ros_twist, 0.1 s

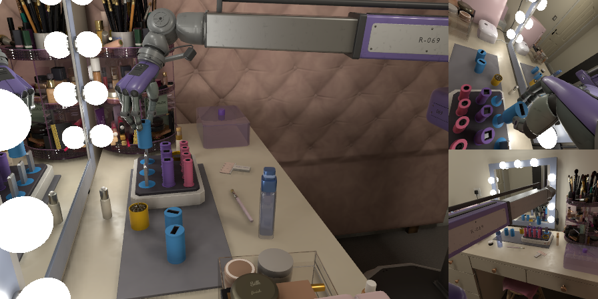R 889 -59 177, 1 0 -100, 63 78 0, 26, tips 15 26 122, 24 67 123, 6 66 123, -8 29 64, -17 31 56. Camera 816 745 447, -13 -91 -40, -99 14 0

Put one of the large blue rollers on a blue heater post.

twist: {linear: {x: 0.001, y: 0.001, z: -0.003}, angular: {x: 0.00, y: 0.00, z: 0.00}}
gripper: {position: 0.010}
thumb: {thumb_x: 0.000, thumb_y: 0.000, thumb_z: 0.000}
index: {index_x: 0.000, index_y: 0.000, index_z: 0.000}
middle: {middle_x: 0.000, middle_y: 0.000, middle_z: 0.000}
ring: {ring_x: 0.000, ring_y: 0.000, ring_z: 0.000}
little: {little_x: 0.000, little_y: 0.000, little_z: 0.000}
